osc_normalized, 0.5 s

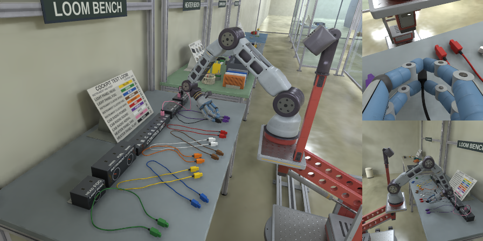R 638 -68 61, -76 30 -57, 37 93 0, 0, tips 18 -4 147, 18 6 147, -18 8 147, -18 -9 147. Base. Camera 420 1260 679, 28 -86 -44, -94 -33 4

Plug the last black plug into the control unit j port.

[0.080, 0.032, 0.150, -0.024, -0.123, 0.027, 1.00, 0.000, 0.000, 0.000, 0.000, 0.000, 0.000, 0.000, 0.000, 0.000, 0.000, 0.000, 0.000, 0.000, 0.000, 0.000]
